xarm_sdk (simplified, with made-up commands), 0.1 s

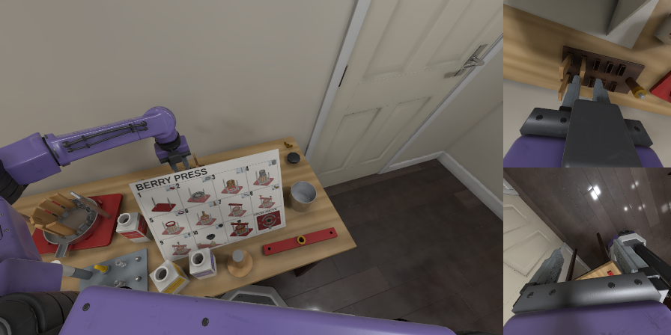R 451 -670 353, 0 0 -100, -100 6 0, 94. L 513 294 142, 0 0 -100, -48 88 1, 28. Base. Head 6 54. Camera 124 6 721, 58 6 -81, 10 -100 0
right.set_servo_cartesian([451.0, -670.5, 352.7, 179.9, 0.2, -93.3])
right.set_gripper_position(850)
left.set_servo_cartesian([513.1, 293.6, 141.6, 179.6, -0.1, -151.2])
left.set_gripper_position(251)
base.move(0.0, 0.0, 0.0)
head.move(5.6, 54.3)

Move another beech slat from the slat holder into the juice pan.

right.set_servo_cartesian([450.2, -669.7, 353.5, 179.9, 0.2, -93.3])
left.set_servo_cartesian([516.7, 282.9, 139.4, 180.0, -0.3, -153.7])
